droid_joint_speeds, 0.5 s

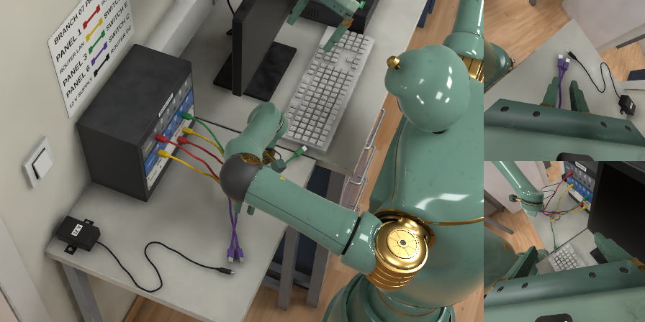R joints 6 103 13 120 -60 64 -60, 418 -277 307, 30 67 -67, 91 -41 0, 110. L joints 106 0 -120 91 -128 130 165, 417 107 89, -3 68 -73, 82 43 37, 22. Torso joints 327. Base. Camera 72 947 1526, 23 -54 -81, -92 -40 1

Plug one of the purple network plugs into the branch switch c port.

[0.00, 0.00, 0.00, 0.00, 0.00, 0.00, 0.00, 0.00, -0.15, 0.11, -0.04, 0.01, -0.05, -0.05, 0.19, 0.80, 0.000, 0.000, 0.000, 0.000]
